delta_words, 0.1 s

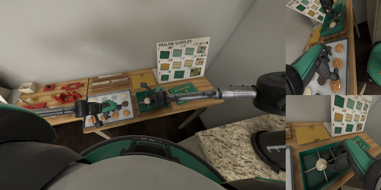R 70 527 348, -28 94 19, 54 -1 84, 37, tips 15 11 125, 15 83 126, 6 43 74, -10 40 66, -22 39 59. L -182 573 243, 0 100 0, -73 0 -68, 35, tips 15 -13 111, 15 -81 112, 6 -44 74, -10 -40 66, -21 -39 59. Base. Head 8 56. Camera 610, 0 83 56, 100 0 0

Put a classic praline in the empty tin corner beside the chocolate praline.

R left 8 down 6 near 3 tipaway 0 close 1t500500500i500500500m500500500r500500500l500500499 L down 9 away 1 close 1t500500500i501500499m500500500r500500500l500500500 B500500500
